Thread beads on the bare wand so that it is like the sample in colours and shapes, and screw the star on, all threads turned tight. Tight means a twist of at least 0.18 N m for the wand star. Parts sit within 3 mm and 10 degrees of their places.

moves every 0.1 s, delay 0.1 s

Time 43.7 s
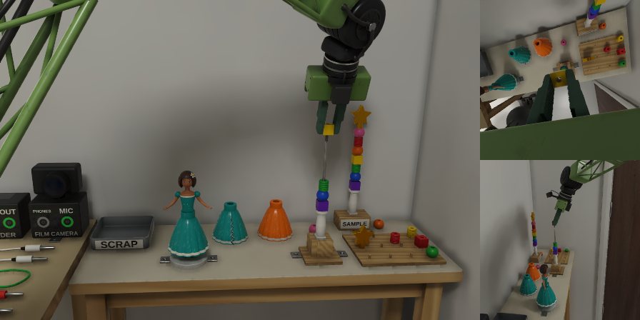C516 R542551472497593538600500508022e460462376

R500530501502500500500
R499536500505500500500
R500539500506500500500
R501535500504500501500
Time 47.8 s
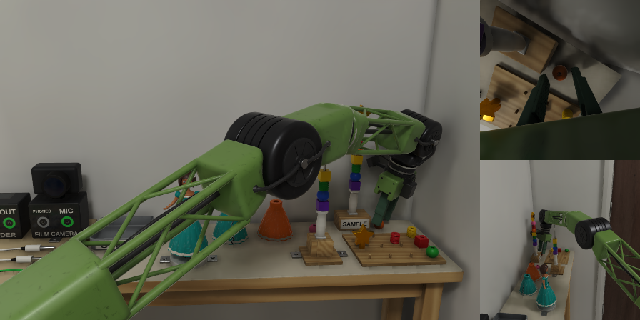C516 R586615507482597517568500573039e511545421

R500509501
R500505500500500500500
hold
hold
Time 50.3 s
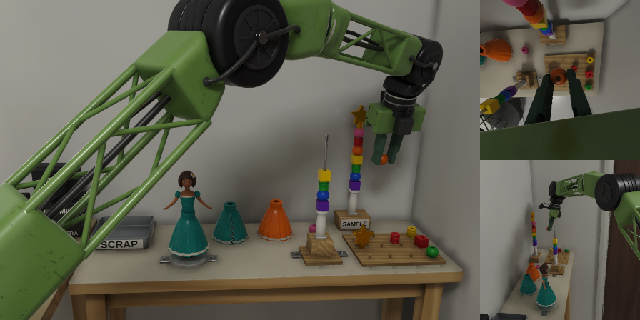C516 R576565488495597525598500520025e491495398

R476456484500516500500
R473458484500516500500
R468463484499516501500
R463469483499517501500
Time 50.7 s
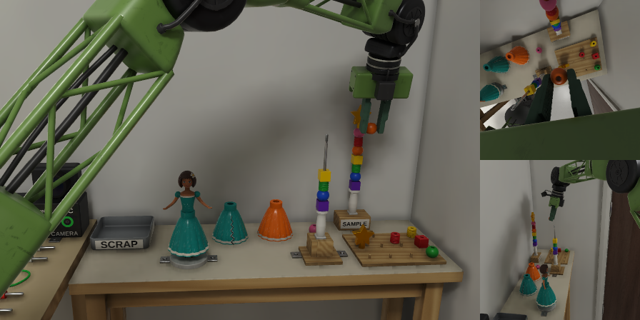C516 R566549482500597526600500499025e480482392

R458482482500516500500
R456493482500516500500
R461506484499514500500
R469514488499511500500
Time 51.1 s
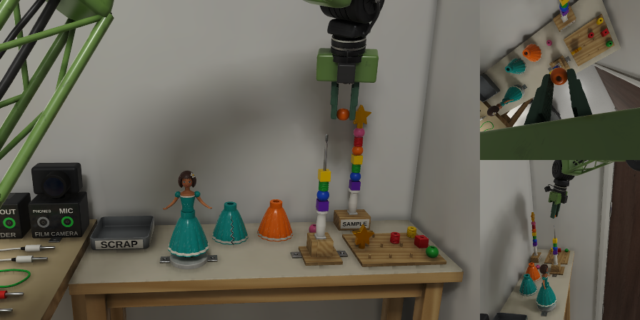C516 R547544473507597524596500472025e459464380

R483511493500506501500
R495503497500502501500
hold
hold
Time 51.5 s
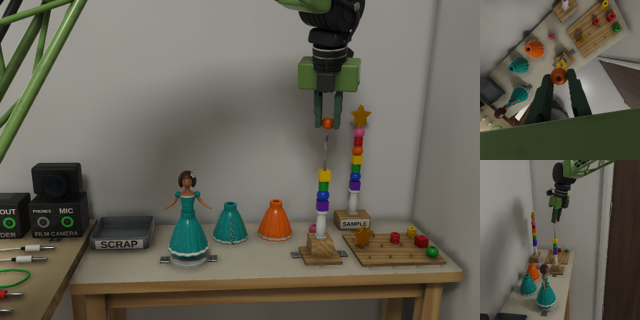C516 R543547471508597524594500467025e456461378

R500505501
R500511501
R500516501
R500519500
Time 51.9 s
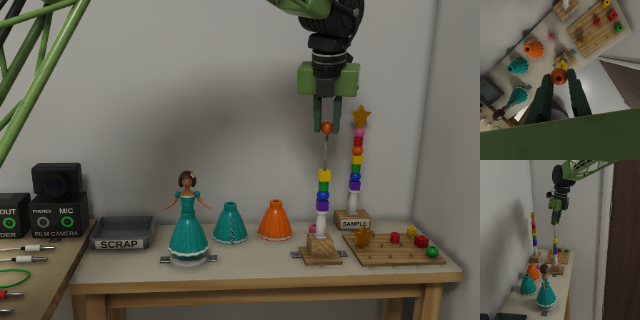C516 R543551471508597524594500467025e457462379

R500529500
R500538500
R500536500
R500527500
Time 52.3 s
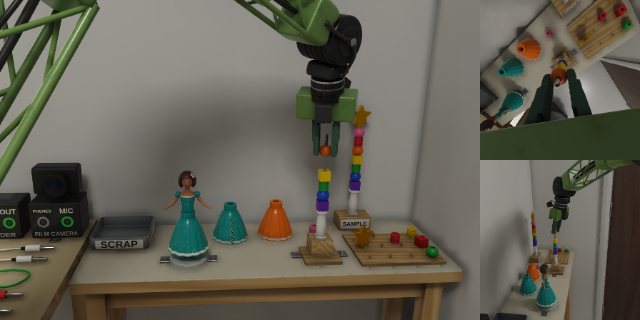C516 R543565471508597524594500467025e459464381

R500514499
R500505500
hold
hold
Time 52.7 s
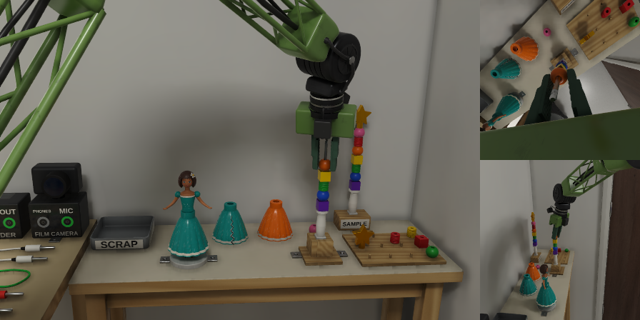C516 R543569471508597524594500467025e460465382

R500500500500500500510
R500500500500500500509
hold
hold
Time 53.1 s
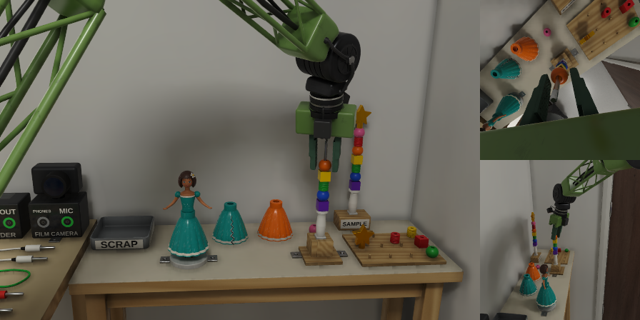C516 R543569471508597524594500467034e460465382

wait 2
R497502485
R498507471
R514514472502501499500
R532525484503501499500
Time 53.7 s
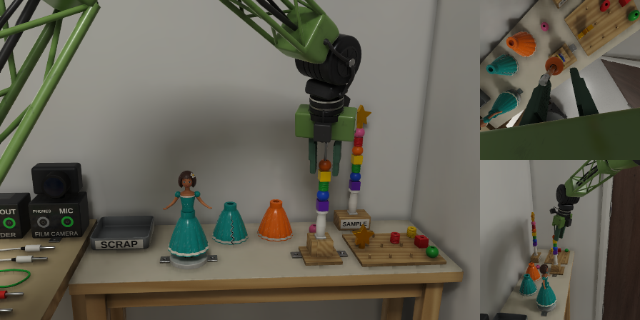C516 R543570463508597524594500467034e460463377

R543528498503501499500
R545526509504501498500
R545527517504501498500
R544527520504501498500
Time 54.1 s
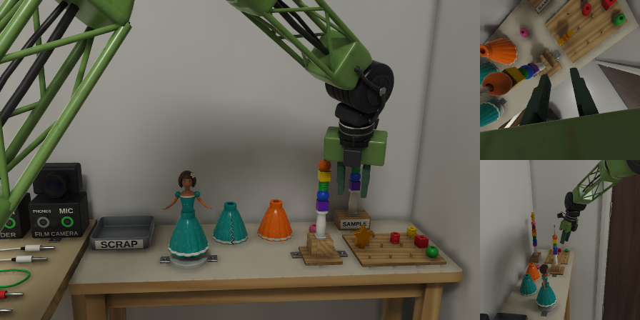C516 R561582464510595529594500466034e475473382

R543528523504501498500
R542528523503501498500
R539530524502501499500
R535532525
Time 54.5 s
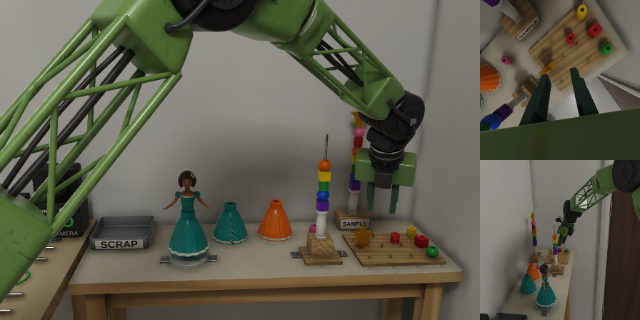C516 R579594474512594533593500464034e489489391

R525532522
R514528517
R505516510
hold
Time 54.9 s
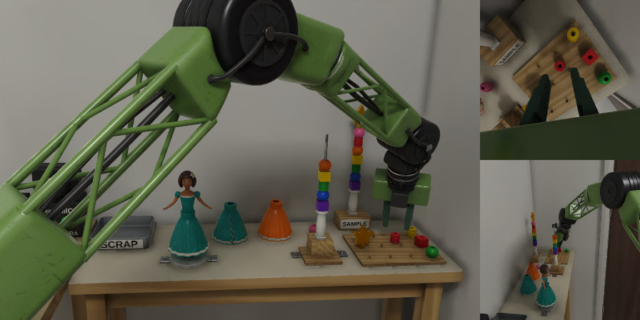C516 R588607483512593533593500464034e497500397

R499500500
hold
hold
hold
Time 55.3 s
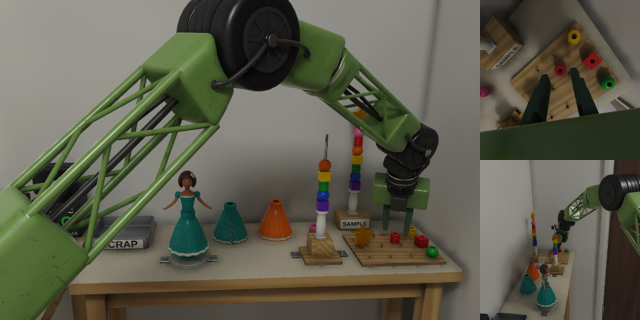C516 R588607483513593534593500464034e497500397

R501509502
R502518505
R503520506
R502514505500500499491
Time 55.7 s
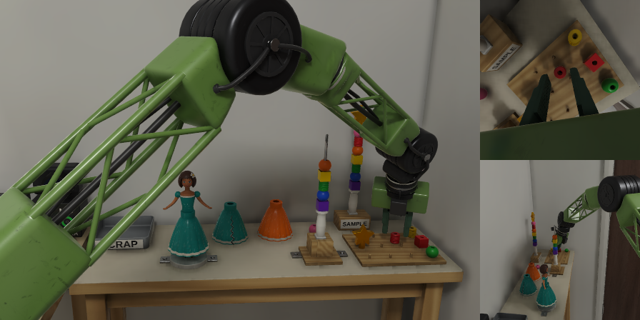C516 R588612484513593534593500464034e498503399

R501509502
R501506501500500500500
hold
hold
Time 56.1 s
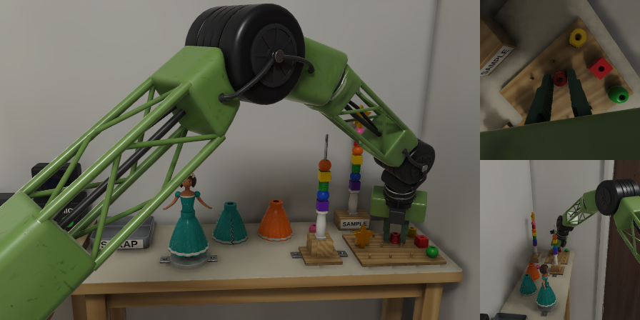C516 R589616485513593534593500464025e499505400

R500500500500500500492
R500500500
hold
hold
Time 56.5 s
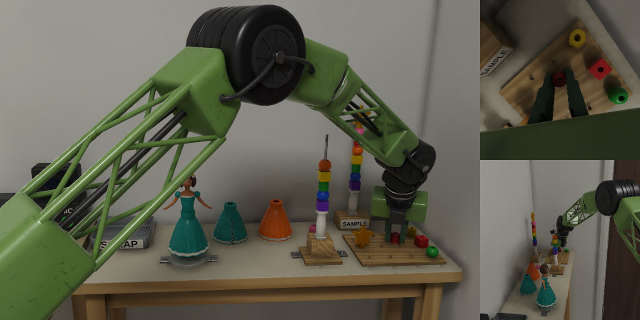C516 R589616485513593534593500464020e499505400

R500500500500500500496
hold
hold
R491489500500503500500
R481477500500506500500
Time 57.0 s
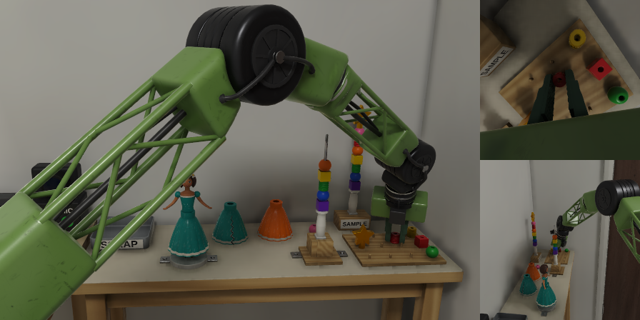C516 R589615485513593534593500464020e498503400

R475464500500508500500
R475461498500509500500
R476456496500509500500
R479453494500509500500
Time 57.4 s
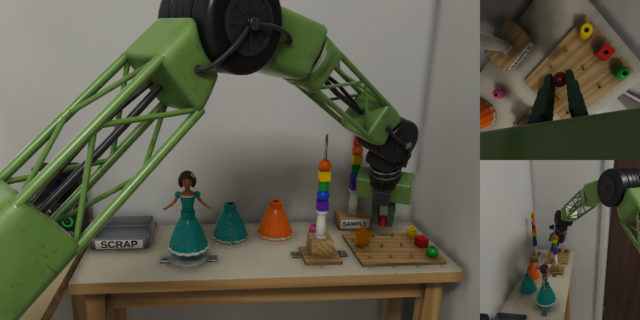C516 R578600485518593532588500452020e486490396

R482454493499509501500
R484453493500510501500
R486453491500510500500
R487453489500509500500
